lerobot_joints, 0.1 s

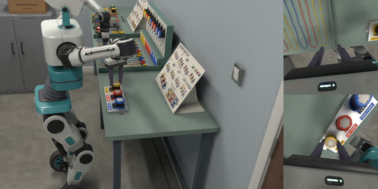R joints 110 31 -109 125 100 -74 162, 330 -100 62, 0 -1 -100, -95 -30 0, 53. L joints 137 47 -126 130 -65 73 -119, 330 194 131, 0 0 -100, -13 -99 0, 60. Torso joints 341. Base. Camera -80 -1683 937, 30 81 -50, 95 -32 5
{"right_j1.pos": 110.1, "right_j2.pos": 31.3, "right_j3.pos": -109.3, "right_j4.pos": 125.4, "right_j5.pos": 99.5, "right_j6.pos": -73.8, "right_j7.pos": 162.5, "right_grip.pos": 41, "left_j1.pos": 137.1, "left_j2.pos": 47.1, "left_j3.pos": -126.2, "left_j4.pos": 129.9, "left_j5.pos": -64.9, "left_j6.pos": 72.9, "left_j7.pos": -118.6, "left_grip.pos": 47, "t1.pos": 341.2, "forward.pos": 0.0, "left.pos": 0.0, "turn_left.pos": 0.0}

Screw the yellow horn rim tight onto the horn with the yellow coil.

{"right_j1.pos": 110.0, "right_j2.pos": 31.3, "right_j3.pos": -109.5, "right_j4.pos": 125.4, "right_j5.pos": 99.4, "right_j6.pos": -73.7, "right_j7.pos": 164.6, "right_grip.pos": 53, "left_j1.pos": 137.1, "left_j2.pos": 47.1, "left_j3.pos": -126.2, "left_j4.pos": 129.9, "left_j5.pos": -64.9, "left_j6.pos": 72.9, "left_j7.pos": -118.6, "left_grip.pos": 47, "t1.pos": 341.1, "forward.pos": 0.0, "left.pos": 0.0, "turn_left.pos": 0.0}
